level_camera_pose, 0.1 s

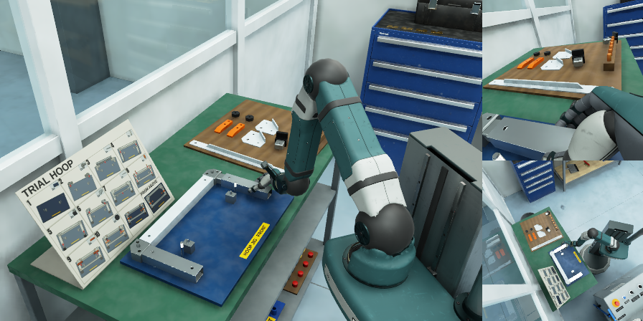R 51 884 1186, -72 64 27, 44 11 89, 34, tips 15 21 124, 20 69 125, 4 71 124. Base. Camera 1746, 0 55 83, 100 -1 0
R513721547428564527544511589034t500500500i500500500m500500500 B500500500

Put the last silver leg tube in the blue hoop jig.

R512721547428564527544512589019t502532490i500479493m501488496
